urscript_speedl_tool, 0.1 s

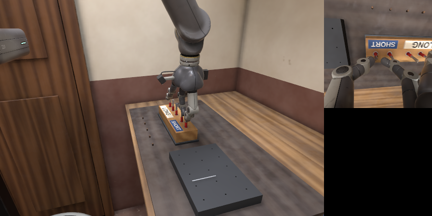R 74 283 606, -3 99 12, -25 -12 96, 13, tips 0 -19 175, 30 118 163, 0 17 178, -30 116 164. Camera 397, -1 40 92, 100 3 0

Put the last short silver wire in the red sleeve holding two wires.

speedl(in_tool([0.000, 0.004, -0.029, 0.00, 0.00, 0.00]), a=5)
rq_move(233)
set_thumb([0.000, 0.000, 0.000])
set_index([0.000, 0.000, 0.000])
set_middle([0.000, 0.000, 0.000])
set_ring([0.000, 0.000, 0.000])
